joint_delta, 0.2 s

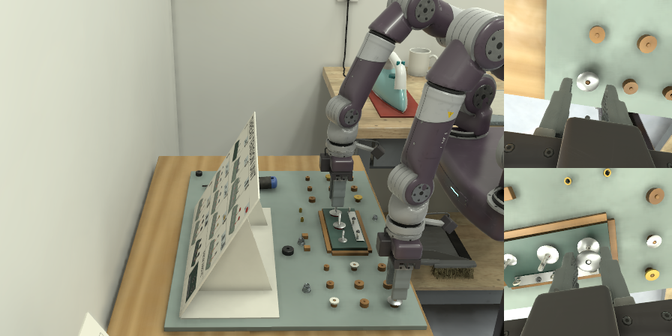R joints -23 18 35 99 0 27 22, 388 -51 73, 0 0 -100, 1 -100 0, 29. L joints 19 9 40 117 -1 14 -18, 314 276 60, 0 0 -100, 0 -100 0, 37. Torso joints 699. Base. Camera 604 1219 781, -1 -90 -44, -100 1 0

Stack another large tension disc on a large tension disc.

R500506503497500493500495 B500500500
